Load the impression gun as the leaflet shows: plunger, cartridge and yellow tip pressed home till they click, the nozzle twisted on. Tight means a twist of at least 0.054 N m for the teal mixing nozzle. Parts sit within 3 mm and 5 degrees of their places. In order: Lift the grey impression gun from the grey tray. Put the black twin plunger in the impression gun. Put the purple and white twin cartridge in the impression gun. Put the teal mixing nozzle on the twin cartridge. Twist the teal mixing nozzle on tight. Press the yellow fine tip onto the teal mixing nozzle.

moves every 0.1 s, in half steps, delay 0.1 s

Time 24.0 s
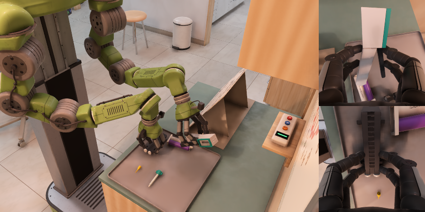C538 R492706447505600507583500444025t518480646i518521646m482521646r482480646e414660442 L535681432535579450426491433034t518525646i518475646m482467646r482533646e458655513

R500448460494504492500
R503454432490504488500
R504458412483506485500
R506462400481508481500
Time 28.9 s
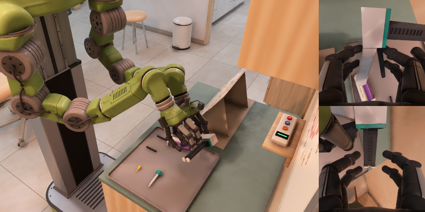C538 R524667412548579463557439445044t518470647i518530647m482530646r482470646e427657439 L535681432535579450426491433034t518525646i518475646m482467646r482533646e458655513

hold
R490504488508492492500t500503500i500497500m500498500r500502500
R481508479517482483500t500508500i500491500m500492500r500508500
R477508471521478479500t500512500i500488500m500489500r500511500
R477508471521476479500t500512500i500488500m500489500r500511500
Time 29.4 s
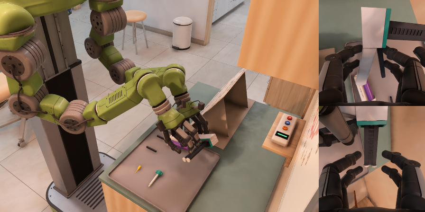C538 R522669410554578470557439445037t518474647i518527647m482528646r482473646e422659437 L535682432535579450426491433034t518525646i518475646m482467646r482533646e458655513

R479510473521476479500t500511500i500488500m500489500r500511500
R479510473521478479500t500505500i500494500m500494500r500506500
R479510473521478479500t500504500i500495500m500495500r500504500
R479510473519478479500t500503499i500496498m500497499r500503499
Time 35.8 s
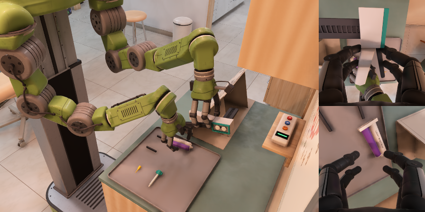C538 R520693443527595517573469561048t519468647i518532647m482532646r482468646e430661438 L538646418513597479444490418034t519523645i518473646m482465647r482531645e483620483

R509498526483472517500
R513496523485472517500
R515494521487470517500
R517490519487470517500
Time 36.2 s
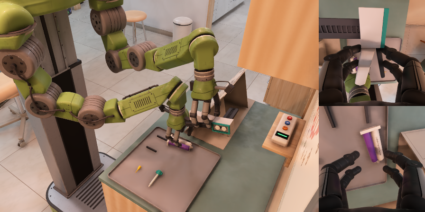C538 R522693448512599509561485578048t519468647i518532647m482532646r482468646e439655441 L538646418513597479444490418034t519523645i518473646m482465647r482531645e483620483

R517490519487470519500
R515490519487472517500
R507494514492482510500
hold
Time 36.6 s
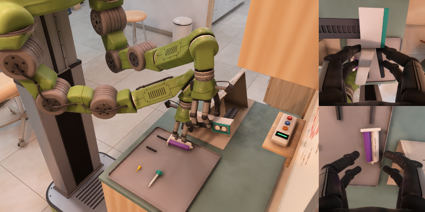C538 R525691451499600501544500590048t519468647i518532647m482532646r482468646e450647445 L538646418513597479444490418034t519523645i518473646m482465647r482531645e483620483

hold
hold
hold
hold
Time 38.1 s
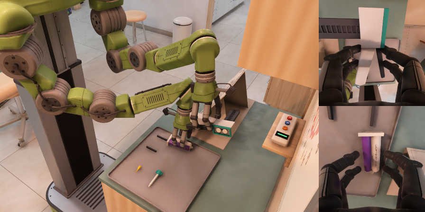C538 R524703452500600500542500591048t519468647i518532647m482532646r482468646e448652446 L538646414513597479444490418034t519523645i518473646m482465647r482531645e484619480

R494508496 L501498480
R494500490e496508494
R491498484e496508492 L498496496e502492498
R489498484e498506492
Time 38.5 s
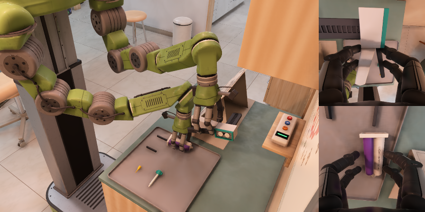C538 R523705451500600500542500591048t519468647i518532647m482532646r482468646e447654446 L539646411513597479444490418034t519523645i518473646m482465647r482531645e486618478

R492496488e498502494
R494500492e498502496 L496500502
R498500496500500502500e504498498
R506502498502500508500e522486497
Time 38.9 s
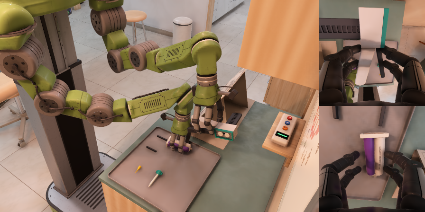C538 R522705448500600500542500591048t519468647i518532647m482532646r482468646e445655444 L539646411513597479444490418034t519523645i518473646m482465647r482531645e485617478

R514506497506500512500
R520508497507500516500
R518506497507500516500
R510500500
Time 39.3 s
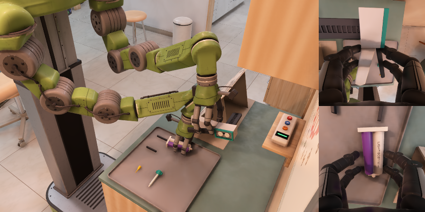C538 R525707448490599504542501591048t519468647i518532647m482532646r482468646e452651443 L539646411513597479444490418034t519523645i518473646m482465647r482531645e485618478

R500498500502500502500
hold
hold
Rt500504500i500497500m500498501r500502501 Lt500474488i500542480
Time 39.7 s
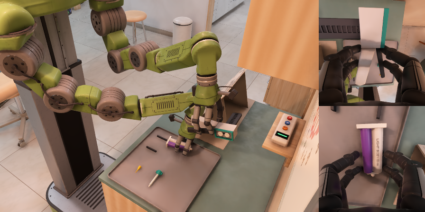C538 R525707448487599505542500591048t519468647i518532647m482532646r482468646e456647443 L539646411513597479444490418034t519523645i518473646m482465647r482531645e485618478

Rt500506500i500495500m500495501r500505501
Rt500506500i500495500m500495500r500505500
Rt500506500i500495500m500494500r500506500
Rt500503500i500498500m500494500r500506500
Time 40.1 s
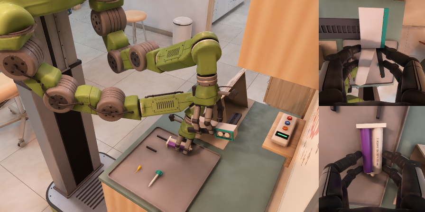C538 R526707448488599506542500591039t519474647i518528647m482529647r482472647e456647443 L539646411513597479444490418034t519523645i518473646m482465647r482531645e485618478

Rt500501500i500500499m500499500r500506500
Rt500508497i500489497m500489497r500509497
Rt500520493i500472490m500472490r500525490
Rt500530487i500459481m500458480r500539481
Rt500531485i500456478m500456477r500541478
R496494502m500457478
R486476507
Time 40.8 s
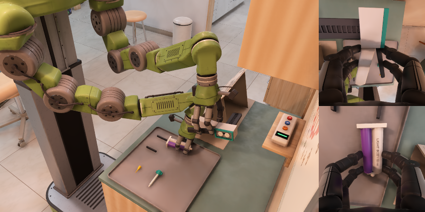C538 R526707448487599506542500591034t519477646i518526646m482527646r482476646e456647443 L539646411513597479444490418034t519523645i518473646m482465647r482531645e485618478

R474456509500502498500
R468452501498508496500t499530486
R468462489498516494500
R471476477498526494500
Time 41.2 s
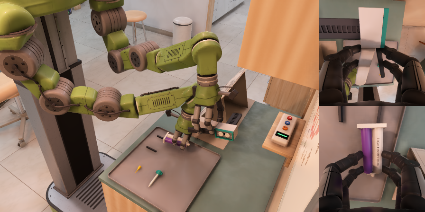C538 R522700448489599505544500590033t519477646i518526646m482527646r482476646e451648443 L539646411513597479444490418034t519523645i518473646m482465647r482531645e485618478

R475484465498534492500
R474490461496536492500
R472490461496536490500
R472490461496536490500
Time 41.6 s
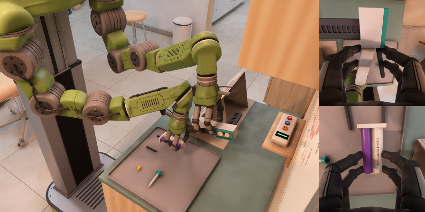C538 R517697442497600505562498578033t518477646i518526646m482527646r482476646e443651441 L539646411513597479444490418034t519523645i518473646m482465647r482531645e485618478

R472492461496536490500
R474492463496536490500
R474492461494536490500e468520491 L498502504498500498500e502498498
R474492461496536490500 L497522514494504494500
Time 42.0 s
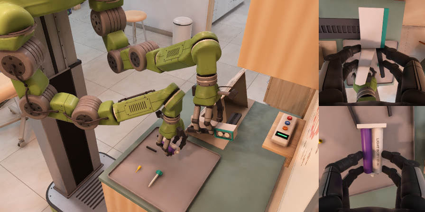C538 R511695434505600502581495559033t518477646i518526646m482527646r482476646e434654438 L539646411513597479444490418034t519523645i518473646m482465647r482531645e485618478

R474492463496538490500 L491542528490508488500
R475490465496538490500 L488552537489508484500
R472490463494536490500 L488554539489508484500
R476490463496536490500 L490554536487508487500
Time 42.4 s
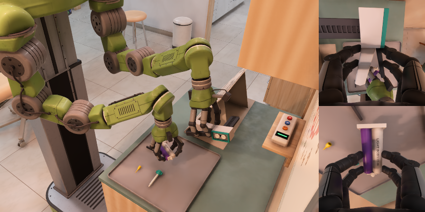C538 R507694425513599496593490535033t518477646i518526646m482527646r482476646e427658437 L538654415519594472440489421034t519523645i518473646m482465647r482531645e480628485

R481490465496536488500 L492556536487510487500
R487488467496534488500 L492556536489510484500
R491486468497534486500 L492556536489508484500
R497482472497534484500 L489554534487508485500
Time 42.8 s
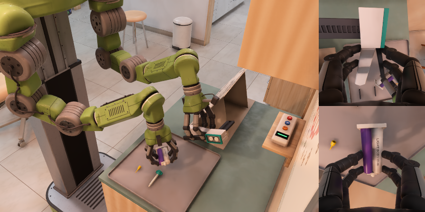C538 R503692417519598489598482511033t518477646i518526646m482527646r482476646e421660437 L537665422527589462433489426034t519523645i518473646m482465647r482531645e472643497

R501480474497534482500 L489554534487508487500
R507476476499532482500 L490556536489508486500
R513474477499532480500 L489554534489508486500
R519472479499532480500 L493532522494506490500
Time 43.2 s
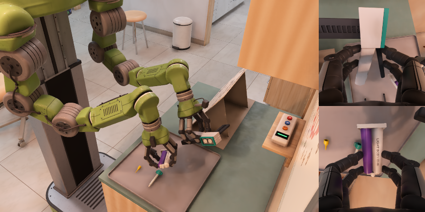C538 R504688411527595483595470487033t518477646i518526646m482527646r482476646e418661436 L535677429533582453428490431034t519523645i518473646m482465647r482531645e463654508

R523470483499530478500 L496510508
R529468485501530476500
R533468487501530474500
R535466487499528474500
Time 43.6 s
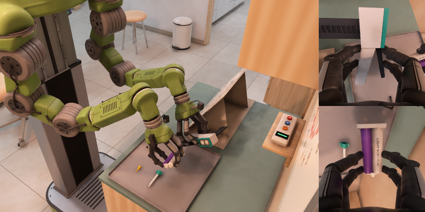C538 R509682407537590476584457466033t518477646i518526646m482527646r482476646e419661436 L535681432535579450426491434034t519523645i518473646m482465647r482531645e459658512

R534466489499528474500
R534466491501528474500
R534470493501526478500
R534480507499518484500
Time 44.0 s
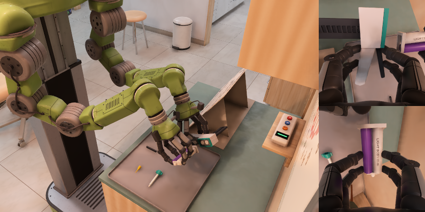C538 R517675404546582467565443450033t518477646i518526646m482527646r482476646e422660436 L535681432535579450426491434034t519523645i518473646m482465647r482531645e459658512

R533490519
R519494517500502496500
hold
hold
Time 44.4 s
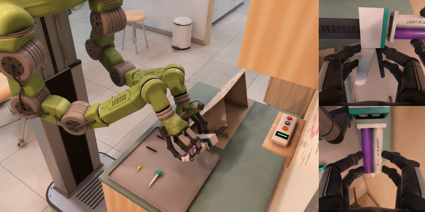C538 R524672406549579463557439445033t518477646i518526646m482527646r482476646e426659437 L535681432535579450426491433034t519523645i518473646m482465647r482531645e459658512

hold
hold
hold
L500498502
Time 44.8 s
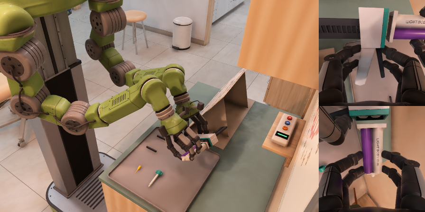C538 R524672406550579463557439445033t518477646i518526646m482527646r482476646e426659437 L534681432535579450426491434034t519523645i518473646m482465647r482531645e459658512

hold
R498498502 L500498500
L498498500
hold
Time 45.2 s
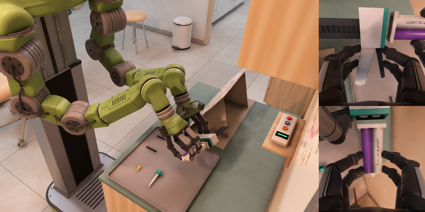C538 R524672406549579463557439445033t518477646i518526646m482527646r482476646e426659437 L535681432535579450426491434034t519523645i518473646m482465647r482531645e459658512

hold
R498500504502498498500
R500502506504498498500
R502500508504498498500
R504498508
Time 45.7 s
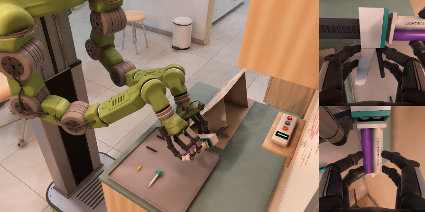C538 R524673407550579465557439445033t518477646i518526646m482527646r482476646e425660437 L535682432535579450426491434034t519523645i518473646m482465647r482531645e459658512

R504498508
R502498506
R502498504
R502498504
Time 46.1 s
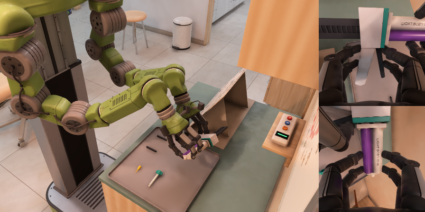C538 R526673408551579466557439444033t518477646i518526646m482527646r482476646e426659438 L535682432535579450426491433034t519523645i518473646m482465647r482531645e459658512

hold
hold
hold
R504498506 L498496500500504498500
R508498512t500530486i499457478m499457477r499540479 L500496502502506496500
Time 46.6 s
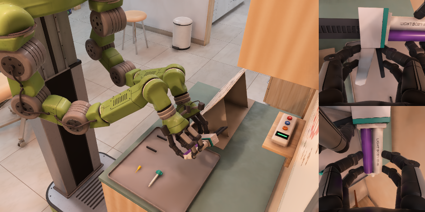C538 R526673409551579466557439444033t518477646i518526646m482527646r482476646e426659438 L535682432535579450426491433034t519523645i518473646m482465647r482531645e459658512

R511498514 L500496502502508496500
R513498515
R513498515i499457478m499457477r499540479 L496496498500508498500
R513498517i499457478m499457477r499540479 L494496496502510498500
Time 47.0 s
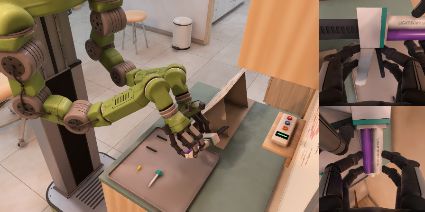C538 R528673410550579465557439444034t518477646i518526646m482527646r482476646e428659438 L536682433535579450425493435034t519522645i518472647m482465647r482531645e459658512

R513498517i499457478m499457477r499540479 L492496496502510496500
R513498517i499457478m499457477r499540479 L492496494t499476489i500544479m500546480r500462485
R513500517i500458479m500457479 Li500546478m500546481
R513500517
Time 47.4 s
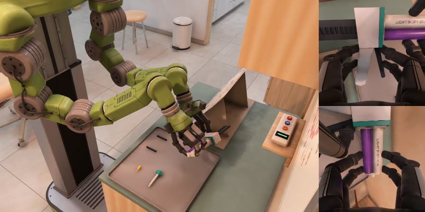C538 R529673411550579465557439444034t518477646i518526646m482527646r482476646e429658439 L537682434535579450423493436034t519520644i518471647m482464647r482530645e460658512

L488494493
L486494491502506496500
R500498506 L484494489502502498500
R494498500 L484494489500500498500
